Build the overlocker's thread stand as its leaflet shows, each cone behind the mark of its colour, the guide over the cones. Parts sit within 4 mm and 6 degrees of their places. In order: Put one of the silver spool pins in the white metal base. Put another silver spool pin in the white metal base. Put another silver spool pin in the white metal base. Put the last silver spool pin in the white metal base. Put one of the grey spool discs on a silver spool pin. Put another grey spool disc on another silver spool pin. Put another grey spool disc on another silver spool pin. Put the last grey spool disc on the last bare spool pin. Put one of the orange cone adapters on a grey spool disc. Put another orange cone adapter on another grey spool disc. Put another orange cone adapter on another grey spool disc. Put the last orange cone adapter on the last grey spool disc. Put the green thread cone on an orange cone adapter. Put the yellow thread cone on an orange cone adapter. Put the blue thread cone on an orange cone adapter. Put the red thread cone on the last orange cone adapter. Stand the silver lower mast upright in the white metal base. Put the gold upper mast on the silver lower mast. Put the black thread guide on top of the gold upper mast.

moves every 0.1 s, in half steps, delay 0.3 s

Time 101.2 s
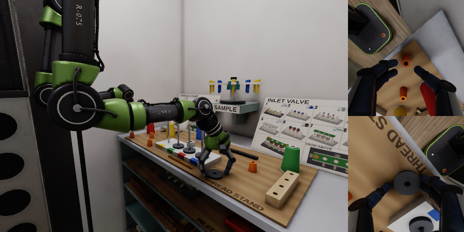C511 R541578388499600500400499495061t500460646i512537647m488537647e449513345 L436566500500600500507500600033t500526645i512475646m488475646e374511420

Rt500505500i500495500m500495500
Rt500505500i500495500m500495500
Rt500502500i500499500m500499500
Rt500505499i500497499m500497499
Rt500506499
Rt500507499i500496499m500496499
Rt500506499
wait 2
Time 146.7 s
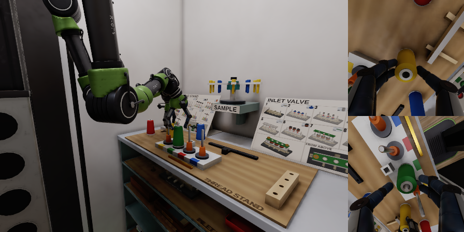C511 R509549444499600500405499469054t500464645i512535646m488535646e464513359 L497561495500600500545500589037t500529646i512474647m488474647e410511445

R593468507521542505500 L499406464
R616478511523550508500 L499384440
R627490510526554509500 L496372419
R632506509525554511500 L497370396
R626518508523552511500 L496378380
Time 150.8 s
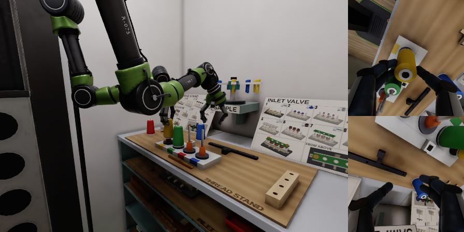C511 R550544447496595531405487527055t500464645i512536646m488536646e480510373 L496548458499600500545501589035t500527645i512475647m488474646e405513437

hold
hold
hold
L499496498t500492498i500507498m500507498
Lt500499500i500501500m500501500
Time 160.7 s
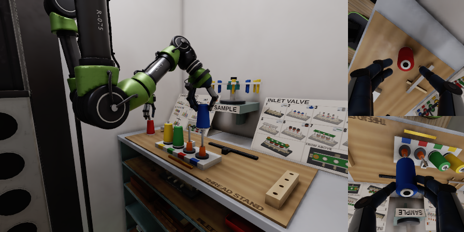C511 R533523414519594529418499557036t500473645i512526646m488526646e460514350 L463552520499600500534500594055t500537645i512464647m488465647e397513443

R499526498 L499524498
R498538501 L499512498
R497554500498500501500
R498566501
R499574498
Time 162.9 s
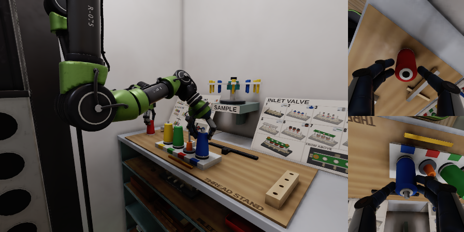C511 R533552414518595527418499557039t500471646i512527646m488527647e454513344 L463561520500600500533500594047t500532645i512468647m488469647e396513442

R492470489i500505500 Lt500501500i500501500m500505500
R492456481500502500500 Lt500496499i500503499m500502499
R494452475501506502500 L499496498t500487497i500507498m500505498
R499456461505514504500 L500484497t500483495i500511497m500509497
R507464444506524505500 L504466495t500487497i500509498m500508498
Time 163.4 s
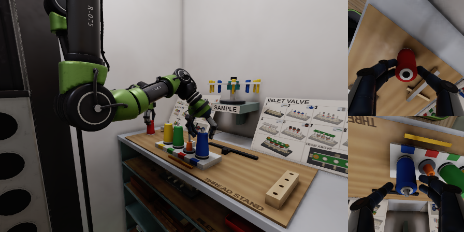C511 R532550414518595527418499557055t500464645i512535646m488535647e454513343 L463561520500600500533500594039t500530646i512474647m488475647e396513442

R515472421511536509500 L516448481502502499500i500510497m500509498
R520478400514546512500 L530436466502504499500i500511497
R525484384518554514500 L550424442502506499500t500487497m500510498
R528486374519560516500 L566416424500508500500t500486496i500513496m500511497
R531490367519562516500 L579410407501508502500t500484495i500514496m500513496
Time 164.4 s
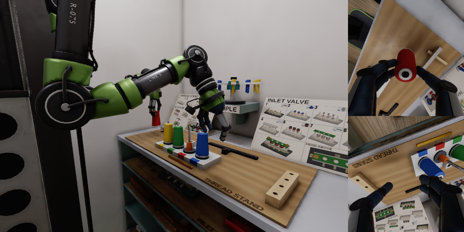C511 R538540381520592533456478587056t500463645i512536646m488536647e444512345 L476541504500600501538499593035t500527645i512474647m488475646e400513443

R531500357521560519500 L583434372497504500500
R527502363518556519500 L582440367
R524500379516548516500 L580448364
R518500398512538513500 L579454360497502500500
R511500433509524509500 L578464358497504500500
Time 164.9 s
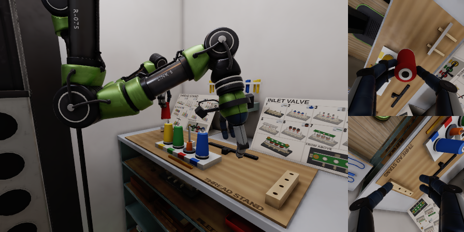C511 R544540354523590538499461592056t500463645i512536646m488536647e451513353 L493526481500600502541499591035t500527645i512474647m488475646e412511443

R504500465503514505500 L575472358
L573484362497504500500
R496498498 L569492370498504501500
L559504389
L547512410500504500500
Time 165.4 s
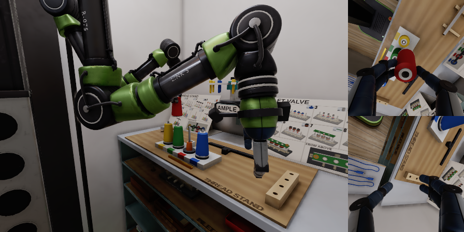C511 R548540335525588541525453585056t500463645i512536646m488536647e461514352 L508518453500600501543499590035t500527645i512474647m488475646e427506436

L530526439
L517532461499502498500
L504528482
hold
hold
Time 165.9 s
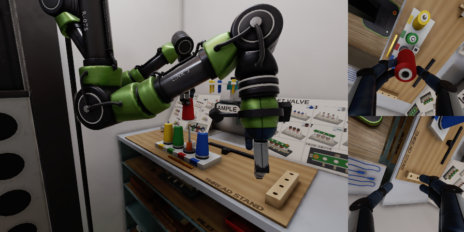C511 R548540335525588540526454585056t500463645i512536646m488536647e461514352 L520519431499600501545500589035t500527645i512474647m488475646e436501428

L497500500
hold
hold
hold
hold
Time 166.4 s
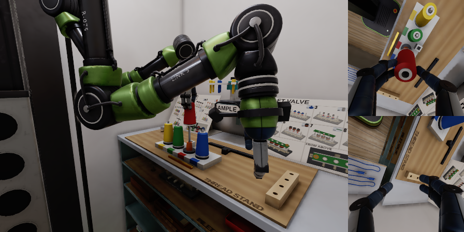C511 R548540335525588540526454585056t500463645i512536646m488536647e461514352 L521523429500600500545500589035t500527645i512474647m488475646e435502428

R497498502 L494498502
R495498503
hold
R496498501
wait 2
L498500501
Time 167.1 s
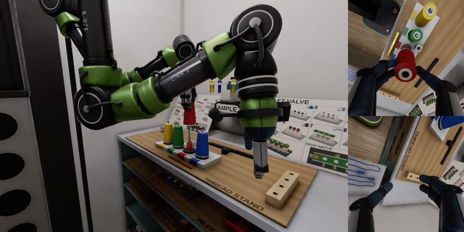C511 R548540335525588540526454585056t500463645i512536646m488536647e461514352 L521523429500600500545500589035t500527645i512474647m488475646e435502428

L498502501
L498506501
L496510501
L496514501
L496516501
L497524500
L497536500
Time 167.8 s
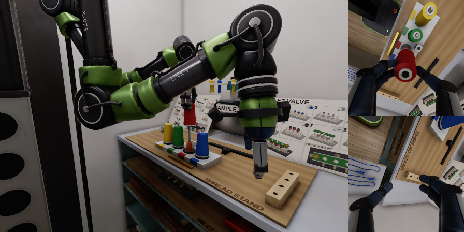C511 R548540335525588540526454585056t500463645i512536646m488536647e461514352 L521524429500600500545500589035t500527645i512474647m488475646e435502428

L497552500
L498566501
L498574501
L497578502498500501500
L496578501
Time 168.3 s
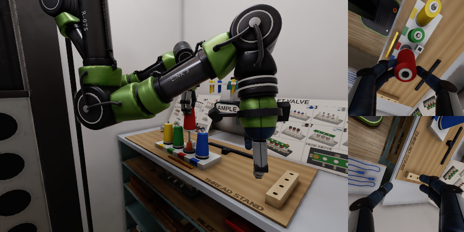C511 R548540335525588540526454585056t500463645i512536646m488536647e461514352 L521530429499600500545500589035t500527645i512474647m488475646e433503428

L496576501
L497566500
L498554501
L498534501
hold
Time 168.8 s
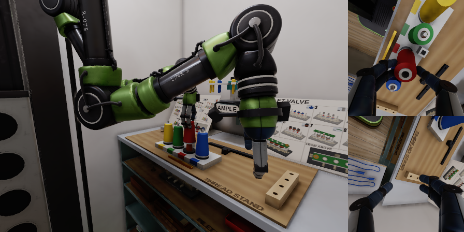C511 R548540335525588540526454585056t500463645i512536646m488536647e461514352 L521545429498600500545501589035t500527645i512474647m488475646e430505429

hold
hold
hold
Lt500492498i500507498m500506498
L497496500t500501500i500501500m500501500
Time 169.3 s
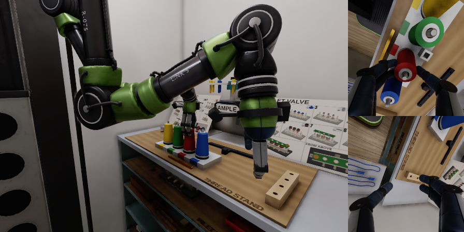C511 R548540335525588540526454585056t500463645i512536646m488536647e461514352 L521552430499600499545501589035t500527645i512474647m488475646e429505429

Lt500502500i500499500m500499500
Lt500502500i500497500m500497500
Lt500503500i500496500m500496500
L497494500t500507500i500491500m500491500
L497480500t500508500
L497464502t500505500
L496450505
L493444515
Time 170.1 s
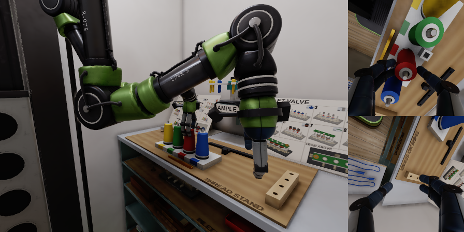C511 R548540335525588540526454585056t500463645i512536646m488536647e461514352 L521552429499600499545501589045t500532645i512469647m488470647e429505429

L486444535501502502500
L479452560503504505500
L467464592506508508500
L460476622510510510500
L456492645512514513500
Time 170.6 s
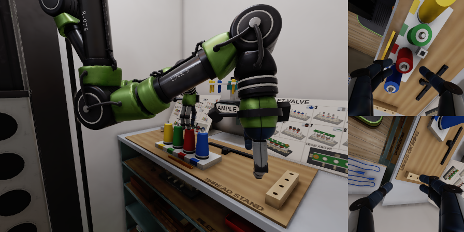C511 R548540335525588540526454585056t500463645i512536646m488536647e461514352 L520543431499600499545501589055t500537645i512464647m488464647e429505430

L457506656515518514500
L462520660517522517500
L465534660517526517500
L468546658517526520500
L472554657517528520500
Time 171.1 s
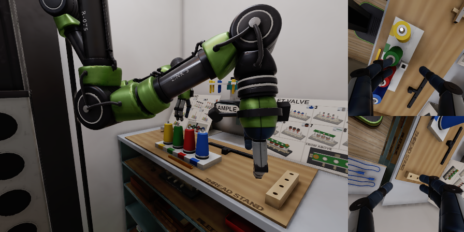C511 R548540335525588540526454585056t500463645i512536646m488536647e461514352 L514539455492600506552499586055t500537645i512464647m488464647e426507436

L478562656517528520500
L482570650516528518500
L484578636513524515500
L483584618511520512500
L482584589507514507500
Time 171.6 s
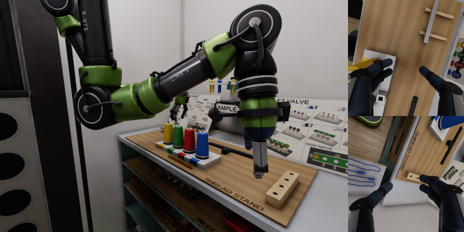C511 R548540335525588540526454585056t500463645i512536646m488536647e461514352 L509548487481596519566498575055t500537645i512464647m488464647e424507444

L480578561
L484554533503504500500
L490530514
hold
hold
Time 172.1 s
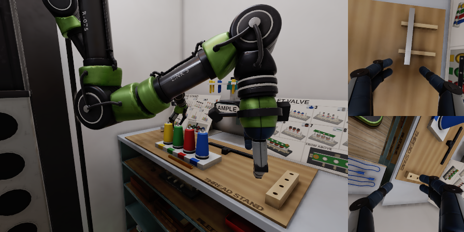C511 R548540335525588540526454585056t500463645i512536646m488536647e461514352 L506564509476593528575500566055t500537645i512464647m488464647e426505451

hold
hold
hold
L497508502t500496500i500505499m500504500
L493518505t500488500i500513499m500512500
L491530509i500512500m500512500
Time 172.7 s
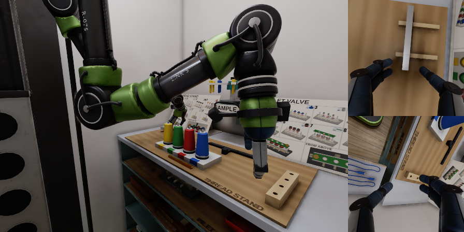C511 R548540335525588540526454585056t500463645i512536646m488536647e461514352 L506568511476593529576499565055t500537645i512464647m488464647e426505451

L488534511t500498500i500501500m500502500
L490532510t500493499i500505499m500505499
L490526507t500499500i500502500m500501500
L493516505t500492498i500507499m500507499
Lt500499501i500502501m500502501
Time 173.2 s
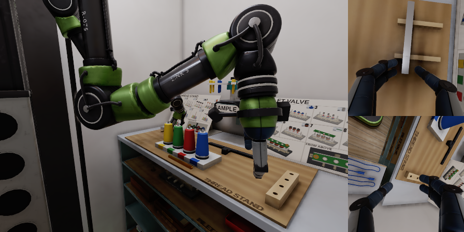C511 R548540335525588540526454585056t500463645i512536646m488536647e461514352 L505572513476593529576500565037t500528645i512473647m488473647e426505452

Lt500496500i500502500m500503500
Lt500491498i500506498m500507498
Lt500501500i500499500m500499500
Li500499501m500498501
L497500500t500499502i500502501m500502501
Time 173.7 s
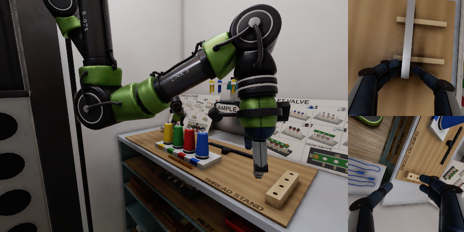C511 R548540335525588540526454585056t500463645i512536646m488536647e461514352 L504575513476593529576499565027t500522645i512478646m488478647e426505452

Lt500497501
L496502501i500505500m500505500
Lt500495500i500505500m500505500
Lt500495500i500505500m500505500
Lt500495500i500505500m500505500
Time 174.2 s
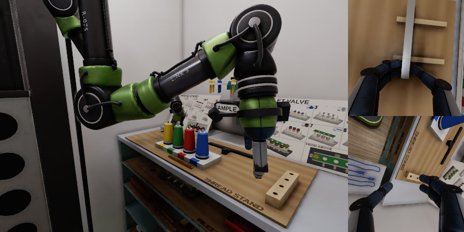C511 R548540335525588540526454585056t500463645i512536646m488536647e461514352 L504575513476593529576499565020t500518646i512481646m488482647e426505452

Lt500499500i500501500m500501500
Lt500490495i500508497m500508497
Lt500480490i500515493m500516493
Lt500474485i500521490m500521490
hold
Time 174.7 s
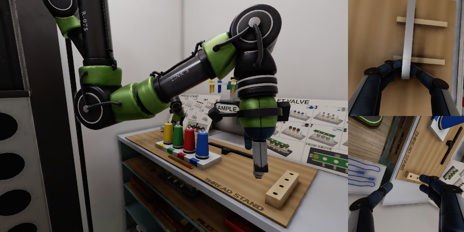C511 R548540335525588540526454585056t500463645i512536646m488536647e461514352 L504576513476593529576499565013t500515646i512485647m488485647e426505452

Lt500476487m500521490
L499488498i500521490
L499474498
L500460493500498497500
L502452486506494491500
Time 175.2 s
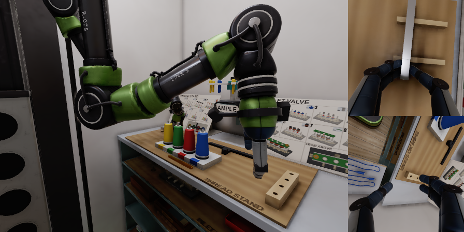C511 R548540335525588540526454585056t500463645i512536646m488536647e461514352 L504576514476593529576499565010t500512644i512486646m488486646e426505452

L507450473512488482500
L511448457516480471500
L517446444519474462500
L518446436519468454500
L519446430518466450500
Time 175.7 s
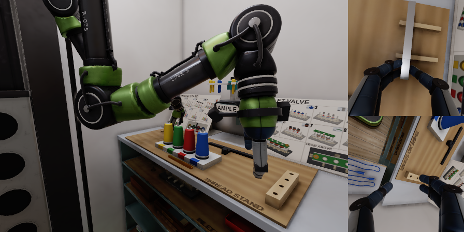C511 R548540335525588540526454585056t500463645i512536646m488536647e461514352 L505568511481593531573493568009t500512644i512486646m488486646e424506450

L520446429519466447500
L519448427516464447500
L519450427515464445500
L519450427512464445500
L518452426509466444500
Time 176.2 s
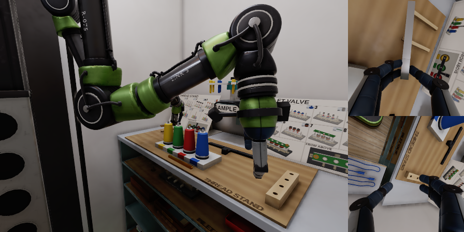C511 R547540335525588540526454585056t500463645i512536646m488536647e461514352 L509558498503592540550464579009t500512644i512486646m488486646e415510443

L517452427505466442500
L515452425503468442500t500477488i500522489
L514452426500468441500
L515452425500468441500
L514454426497468441500
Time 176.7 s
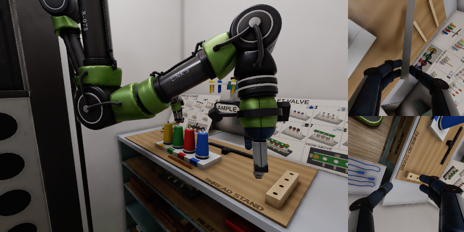C511 R548540335525588540526454585056t500463645i512536646m488536647e461514352 L513548484527583549512447584009t500512644i512485646m488486646e410511438

L515454425494470440500
L515454425494472440500
L514454424491474440500
L514454424489476439500
L514454424487478438500
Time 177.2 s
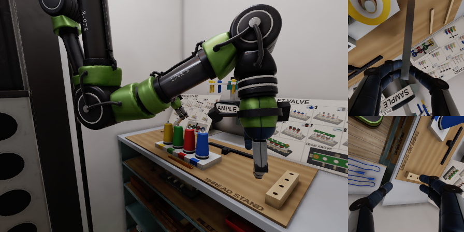C511 R548540335525588540526454585056t500463645i512536646m488536647e461514352 L517539469547569555473452583009t500512644i512486646m488486646e409512434

L515456425487478440500
L517460427485480442500
L515468435486484449500
L513478446487488458500
L508494460490492468500t500478489m500522490
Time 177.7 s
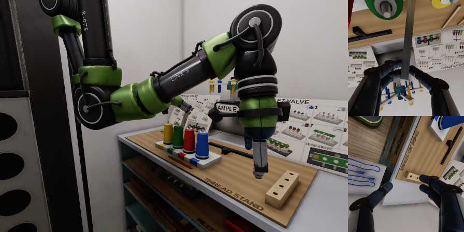C511 R548540335525588540526454585056t500463645i512536646m488536647e461514352 L520530454563551559444477580009t500512644i512486646m488486646e411511430

L505510472494496477500
L501518484495498486500
L500516493
L498508497
hold
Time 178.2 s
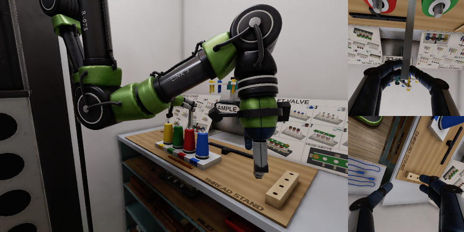C511 R548540335525588540526454585056t500463645i512536646m488536647e461514352 L523527444570538560435498576010t500513644i512486646m488486646e414510427

hold
hold
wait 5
L497504502499506498500
L496508505499510498500
L495508506499510498500
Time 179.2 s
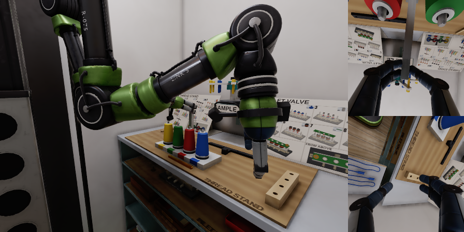C511 R548540335525588540526454585056t500463645i512536646m488536647e461514352 L523529444571538560435500576010t500513644i512486646m488486646e414510427

hold
hold
hold
hold
hold
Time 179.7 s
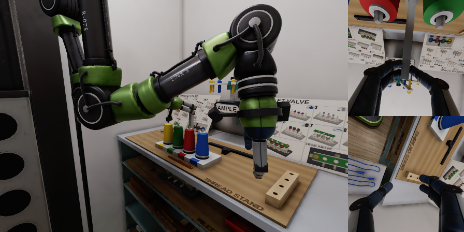C511 R548540335525588540526454585056t500463645i512536646m488536647e461514352 L523530445574538556439501579010t500513644i512486646m488486646e411511428

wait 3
L499500498
hold
L499502498
L499504498
L497506500
L497508500
L497514500
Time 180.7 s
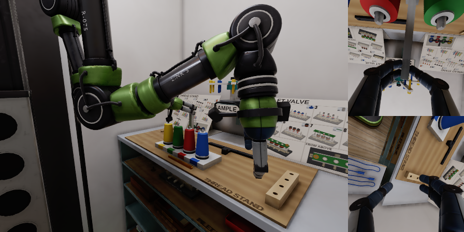C511 R548540335525588540526454585056t500463645i512536646m488536647e461514352 L523531444574538556439501579010t500513644i512486646m488486646e412511428

L496522501
L496536501
L496548501499500498500t500479490i500522489m500522489
L496552501
L496544501
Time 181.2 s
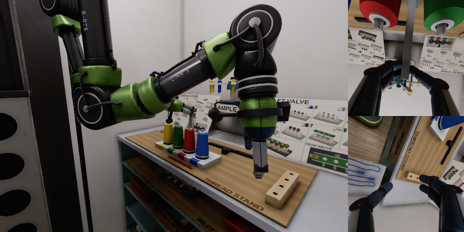C511 R548540335525588540526454585056t500463645i512536646m488536647e461514352 L523533444574538556439501579010t500513644i512486646m488486646e412511428

L496528501
hold
hold
hold
hold
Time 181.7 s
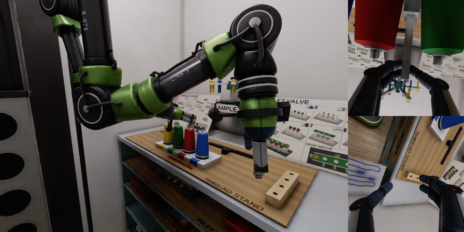C511 R548540335525588540526454585056t500463645i512536646m488536647e461514352 L523542444574537556439502579010t500513644i512486646m488486646e412511428

Lt500489495i500512495m500512495
L496498498t500499500i500501500m500501500
Lt500501500i500498500m500498500
Lt500502500i500497500m500497500
Lt500503500i500496500m500497500
L494498499t500507500i500494500m500494500
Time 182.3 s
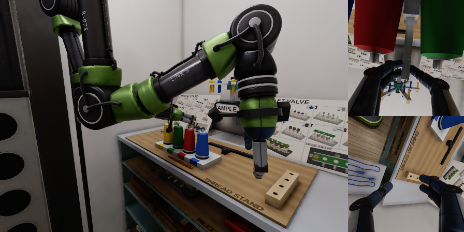C511 R548540335525588540526454585056t500463645i512536646m488536647e461514352 L523543444574537556439502579011t500514645i512486646m488486646e412511428

L483492490t500507500
L472486481
L457476474497502502500
L449470473493504507500i500499500m500499500
L443470479484508516500
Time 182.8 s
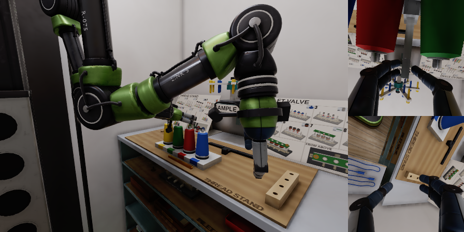C511 R548540335525588540526454585056t500463645i512536646m488536647e461514352 L522543444574538556439502579024t500521645i512480646m488480647e411511428

L442474485476510522500
L440490489470514526500
L436508487465516530500
L429540477460520533500
L423566464455522537500
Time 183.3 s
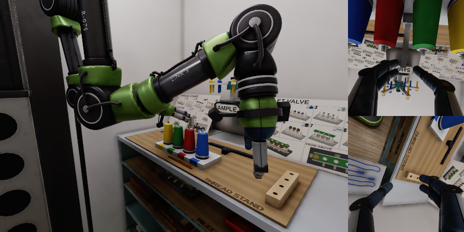C511 R547540335525588540526454585056t500463645i512536646m488536647e461514352 L513538439573546551442503581028t500523645i512478646m488478647e403513430

L423592457453526541500
L429604455455528544500
L442606460459530542500
L458600466465528537500
L478590476474522529500
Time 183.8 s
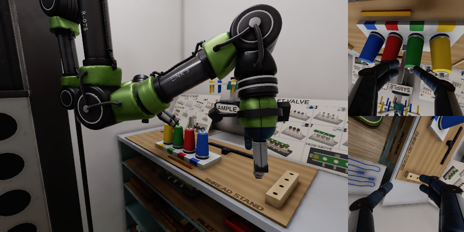C511 R548540335525588540526454585056t500463645i512536646m488536647e461514352 L500547434563573525451513586028t500523645i512478646m488478647e393514435

L496576483484514519500
L503552490491508509500
hold
L497510500498502501500
hold
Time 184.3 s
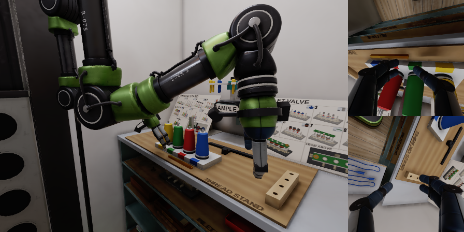C511 R548540335525588540526454585056t500463645i512536646m488536647e461514352 L492567427545589498462521590028t500523645i512478646m488478647e390514436

hold
L497498500
L500502500t500499500i500501500m500502500
L506510501t500492498i500507498m500507498
L510520500t500499500i500502500m500502500
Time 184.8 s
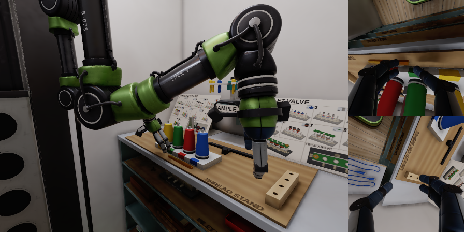C511 R548540335525588540526454585056t500463645i512536646m488536647e461514352 L492570426544590496463522590028t500523645i512478646m488478647e391514436

L513526501t500491497i500508498m500508498
L512528499t500503501i500498501m500499501
L512524499t500496499i500503499m500504499
L507518500t500504502i500497501m500496501
Li500498501m500497501
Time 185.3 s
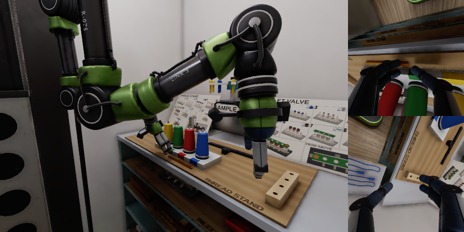C511 R548540335525588540526454585056t500463645i512536646m488536647e461514352 L494574427544590496463522590017t500517643i512483645m488483646e392514436

hold
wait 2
L501500494
L505502489
L510502486
L515502480
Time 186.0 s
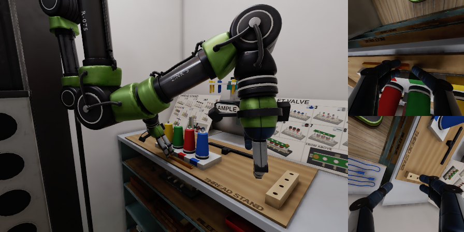C511 R548540335525588540526454585056t500463645i512536646m488536647e461514352 L495577426544590496463522590023t500521645i512481647m488481647e394514435

L523502471
L533502460
L541502451
L545502446t500498500
L547502445
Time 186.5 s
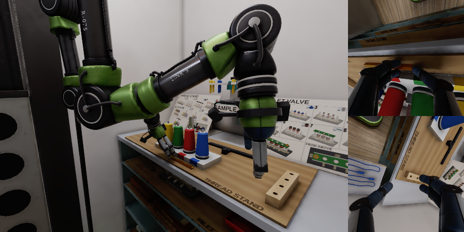C511 R547540335525588540526454585056t500463645i512536646m488536647e461514352 L498577424544590496463522590024t500522645i512481647m488481647e397513434

L545502446
L545502446
L545502446t500498500
L545502446
L545502446
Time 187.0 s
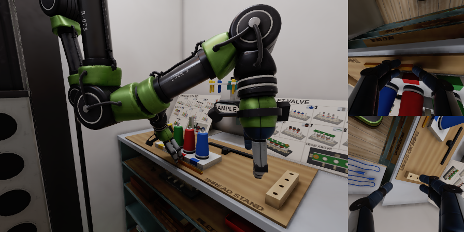C511 R547540335525588540526454585056t500463645i512536646m488536647e461514352 L506577414544590497463521590024t500522645i512481647m488481647e408512430

L542502448t500498501
L538502453
L526502467t500498500
L515502480
hold
